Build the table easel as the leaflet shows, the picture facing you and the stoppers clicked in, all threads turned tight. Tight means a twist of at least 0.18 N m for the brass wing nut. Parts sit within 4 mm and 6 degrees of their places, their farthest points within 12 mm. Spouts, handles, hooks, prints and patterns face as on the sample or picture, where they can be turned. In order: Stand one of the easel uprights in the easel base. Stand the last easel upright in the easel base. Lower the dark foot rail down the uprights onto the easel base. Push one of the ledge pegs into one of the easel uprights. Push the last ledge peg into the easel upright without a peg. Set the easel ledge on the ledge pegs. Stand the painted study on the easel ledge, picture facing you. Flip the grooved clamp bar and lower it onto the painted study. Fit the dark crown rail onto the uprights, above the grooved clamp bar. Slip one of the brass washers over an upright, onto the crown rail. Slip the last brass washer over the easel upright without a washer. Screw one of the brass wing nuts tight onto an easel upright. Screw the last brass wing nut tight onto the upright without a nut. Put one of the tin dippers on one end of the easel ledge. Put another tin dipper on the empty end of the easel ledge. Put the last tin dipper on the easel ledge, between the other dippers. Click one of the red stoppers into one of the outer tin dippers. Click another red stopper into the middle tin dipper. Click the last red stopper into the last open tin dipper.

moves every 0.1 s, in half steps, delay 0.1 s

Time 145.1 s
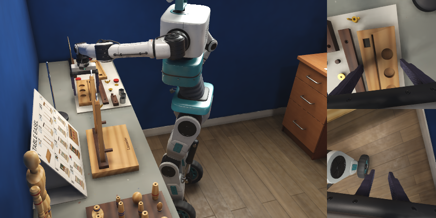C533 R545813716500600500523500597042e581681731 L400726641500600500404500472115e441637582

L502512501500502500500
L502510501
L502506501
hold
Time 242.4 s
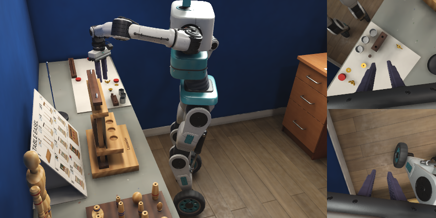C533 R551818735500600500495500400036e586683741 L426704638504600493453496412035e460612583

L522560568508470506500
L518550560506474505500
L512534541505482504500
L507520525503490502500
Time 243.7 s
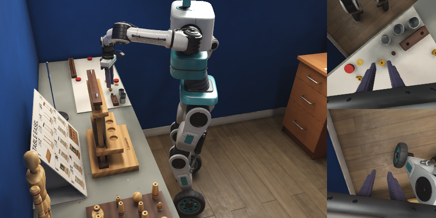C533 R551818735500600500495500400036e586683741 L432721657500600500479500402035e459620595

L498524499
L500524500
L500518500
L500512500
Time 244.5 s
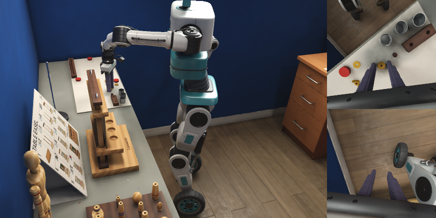C533 R551818735500600500495500400036e586683741 L431727657500600500479500402035e459624597

hold
hold
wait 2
L500498500
L500492500
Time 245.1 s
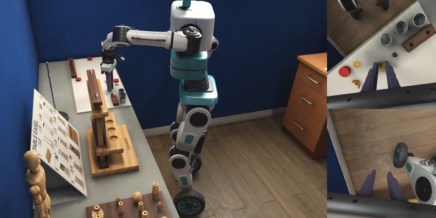C533 R551818735500600500495500400036e586683741 L431727657499600500479499402021e459624597

L501484498
L501470496500498500500
L500454490501494498500
L501436478501490498500
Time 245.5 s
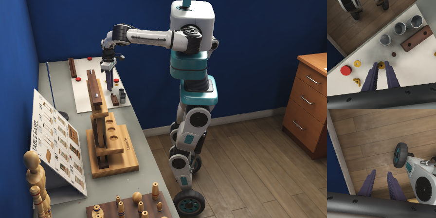C533 R551818735500600500495500400036e586683741 L431724656499600500480499402021e459622596

L501422466500484500500
L502414454500478500500
L501412448500476497500
L500410446498476499500
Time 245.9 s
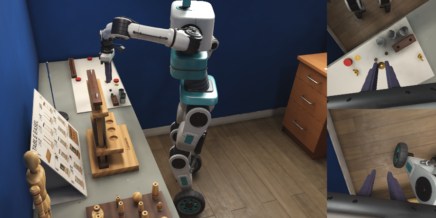C533 R551818735500600500495500400036e586683741 L432707649499600501492500400021e461610586

L500410446498474499500
L502410447498474499500e528446451
L500410446498476499500e532448454
L500412446498476499500e534454453
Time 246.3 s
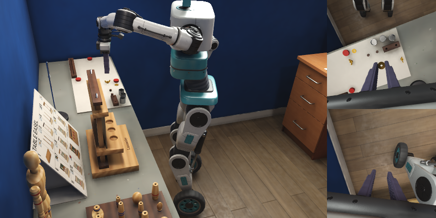C533 R551818735500600500495500400036e586683741 L432687637499600500512500401021e466598573

L502414444501474498500e536460455
L501420438500474500500e537468453
L499428430498476499500e537476450
L499440420498476499500e539482447
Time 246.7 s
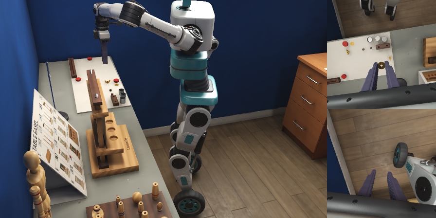C533 R551818735500600500495500400036e586684741 L432668624499600501531501405021e474589562

L499452410498474499500
L501460404498474499500
L500462403500474500500
L500464403500476500500
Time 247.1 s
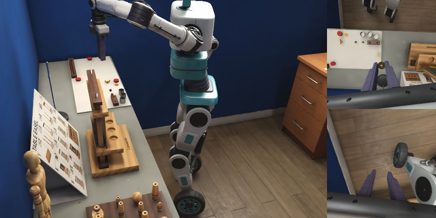C533 R551818735500600500495500400036e586684741 L432656605499600500549501413021e484587550

L501464401498476499500
L501462401498474499500e540500462
L501462401497474500500
L500462403497476500500
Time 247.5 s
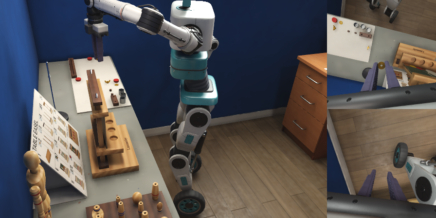C533 R551818735500600500495500400036e586683741 L432648583500600501565501424021e493588538

L500462403498474499500
L501462401498474499500
L500464403498476499500
L500468413500478500500
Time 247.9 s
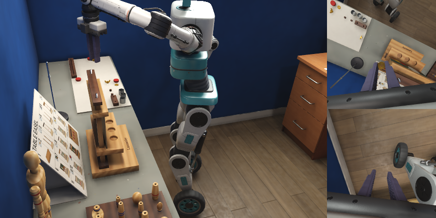C533 R551818735500600500495500400036e586683741 L433639561500600501579501438021e500590532

L500472426497480500500e515496493
L501480448497486500500e510492500
L500488470497492500500
L498494486
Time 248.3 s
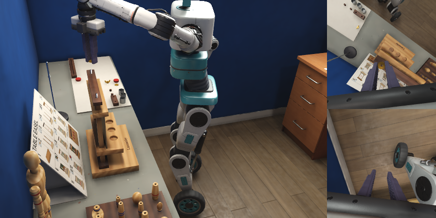C533 R551818735500600500495500400036e586683741 L433633545500600500587501450021e503590531

hold
hold
hold
L500504500
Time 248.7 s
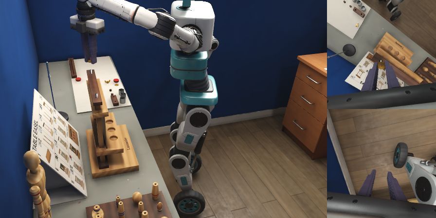C533 R551818735500600500495500400036e586684741 L433632543499600499587500451021e503590531

L500510500
L498516499
L496522499
L496524499
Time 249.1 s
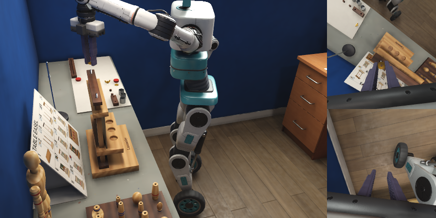C533 R551818735500600500495500400036e586684741 L433635543500600499587500451021e503591530

L498524499501500498500
L498522499
L498518499
L500514500
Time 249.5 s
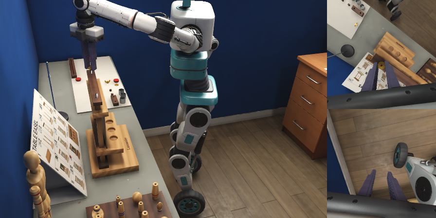C533 R551818735500600500495500400036e586684741 L432640543500600500587500451021e503593529

L500510500
L500506500
L500504500
hold
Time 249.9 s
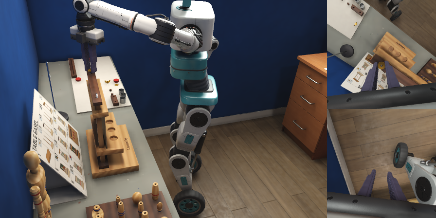C533 R551818735500600500495500400036e586684741 L432642543500600500587500451021e503594528

hold
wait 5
L501504498
L501508498
L500508500
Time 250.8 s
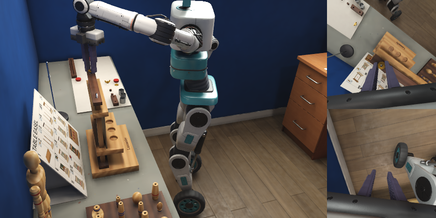C533 R551818735500600500495500400036e586684741 L432642542500600500587500451021e503594528

L500508500500500500511
L500506500
hold
hold
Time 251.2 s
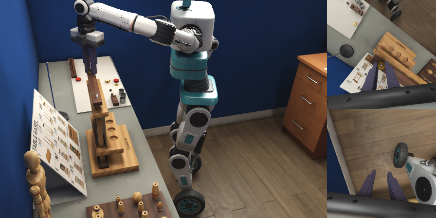C533 R551818735500600500495500400036e586684741 L432644542500600500587500451027e504595528

L500498500
L500492500
L500482503
L502472511
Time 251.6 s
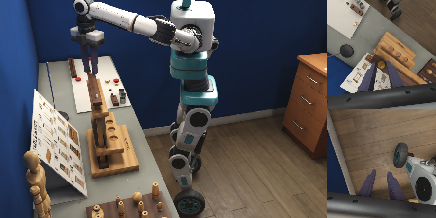C533 R551818735500600500495500400036e586684741 L432643542500600500587500451032e503595528

L501464526500500500503
L502468548500498500500
L502478571500496500500e493474520
L505490591500496500500e491472523
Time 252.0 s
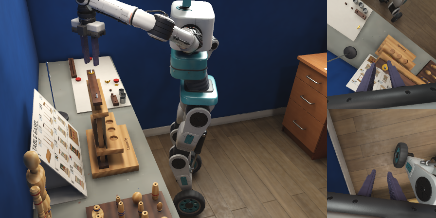C533 R551818735500600500495500400036e586684741 L433636550500600500588500452035e502591530

L507496602500496500500
L507498605500496500500
L504500605500494500500
L504502605503494500500
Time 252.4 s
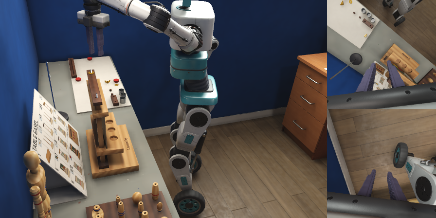C533 R551818735500600500495500400036e586683741 L434635573500600499589500455035e499585537

L506500606503496500500e476474547
L506500606502496501500e476470552
L507500605500496500500
L507500605501496498500
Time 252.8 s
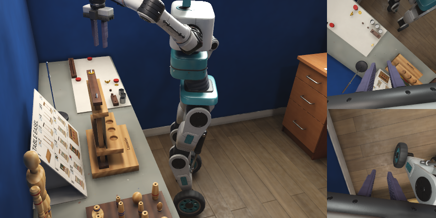C533 R551818735500600500495500400036e586684741 L435635596500600499591500459035e493579547

L504500605503494500500
L504500605
L506502604502496501500
L505512598502494501500
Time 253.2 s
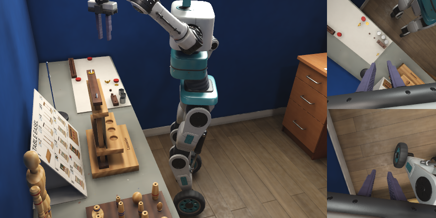C533 R551818735500600500495500400036e586683741 L436635620500600499592500462035e486575562

L505526588e481494566
L504548572500496500500
L502568561500494500500
L502584551503494500500
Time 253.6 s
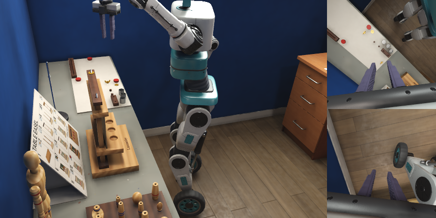C533 R551818735500600500495500400036e586684741 L437643638500600499594500466035e481574576

L501592546503496500500
L504594542502496501500
L502596544502496501500
L502596544500496500500
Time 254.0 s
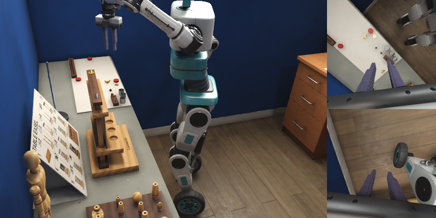C533 R551818735500600500495500400036e586684741 L437664649500600500595500469035e475580584

L501594543500496500500
L502594544502496501500
L502594544502494501500
L502594544
